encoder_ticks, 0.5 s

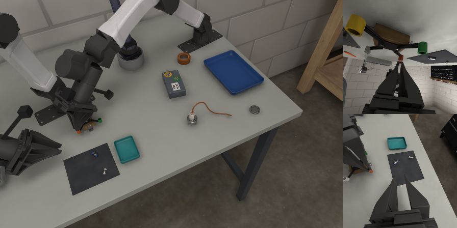R joints -56 12 121 70 49 35, 274 -380 82, 37 63 -69, 93 -27 25, 22. L joints 76 49 63 20 90 -1, 207 -304 45, 17 -72 -67, 98 22 1, 7. Camera 775 -338 691, -53 35 -78, 58 81 -3
1414,2188,3429,2849,2603,2450,22,2916,2607,2765,2273,3068,2034,7

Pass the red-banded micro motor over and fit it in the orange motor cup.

1414,2188,3429,2849,2603,2450,22,2916,2607,2766,2268,3068,2034,22
